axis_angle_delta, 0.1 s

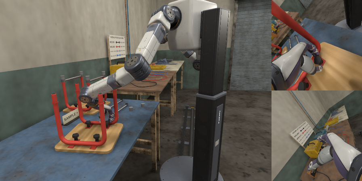R 570 -232 1260, 85 46 -25, 50 -86 11, 96, tips 15 -12 123, 21 106 124, 4 106 125, -13 107 122, -28 104 102. L 266 513 778, 0 0 -100, -22 98 0, 39, tips 15 -20 124, 24 -74 125, 6 -74 125, -10 -40 63, -21 -39 58. Base. Camera -559 958 1201, 75 -62 -25, -65 -76 -4

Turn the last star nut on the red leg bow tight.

right position: 0.0 0.0 0.0
left position: 0.0 0.0 0.0; rotation: -0.01 -0.02 1.00 25.5; gripper: 3.9; thumb: 0.0 0.0 0.0; index: 0.0 0.0 0.0; middle: 0.0 0.0 0.0; ring: 0.0 0.0 0.1; little: 0.0 0.0 0.1
base: 0.0 0.0 0.0
